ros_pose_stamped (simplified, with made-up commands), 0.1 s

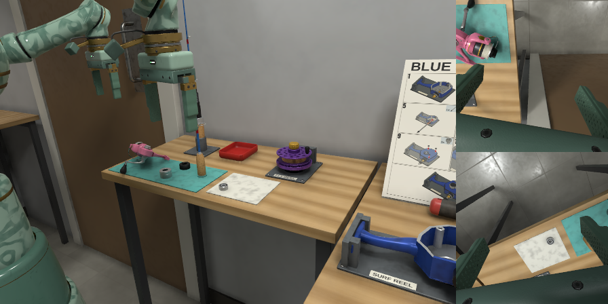R 324 -351 205, -1 1 -100, 0 100 1, 110. L 398 103 205, 0 0 -100, 0 100 0, 110. Base. Camera 0 -876 355, 62 71 -34, 74 -67 -7
right_pose: {position: {x: 0.3240, y: -0.3509, z: 0.2051}, orientation: {x: 0.000, y: -1.000, z: -0.003, w: 0.003}}
right_gripper: {position: 0.1100}
left_pose: {position: {x: 0.3978, y: 0.1033, z: 0.2048}, orientation: {x: 0.000, y: -1.000, z: 0.000, w: 0.000}}
left_gripper: {position: 0.1100}
base: {forward: 0.0000, left: 0.0000, turn_left: 0.000}

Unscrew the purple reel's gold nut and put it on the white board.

right_pose: {position: {x: 0.3243, y: -0.3506, z: 0.2051}, orientation: {x: 0.000, y: -1.000, z: -0.003, w: 0.003}}
left_pose: {position: {x: 0.3982, y: 0.1036, z: 0.2046}, orientation: {x: 0.000, y: -1.000, z: 0.000, w: 0.000}}
base: {forward: 0.0041, left: -0.0458, turn_left: 0.104}
